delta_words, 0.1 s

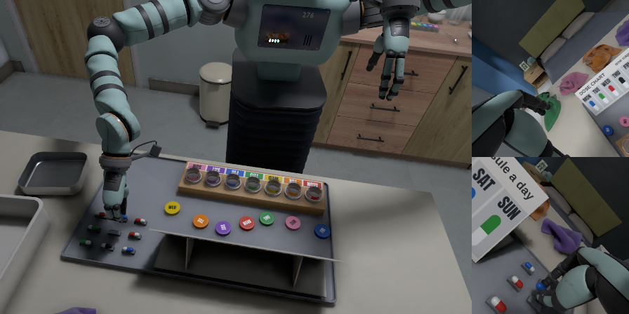R -213 644 447, 0 100 0, -12 0 -99, 0, tips 12 30 105, 14 48 106, 5 37 58. L 300 330 569, 0 100 0, 0 0 100, 81, tips 13 10 103, 18 -89 104, 3 -90 105. Base. Camera 721, 5 70 71, 100 -7 0

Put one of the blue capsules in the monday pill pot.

R right 46 up 15 away 11 tipaway 0 open 1t501505499i501496498m500500500 L right 0 B500500500
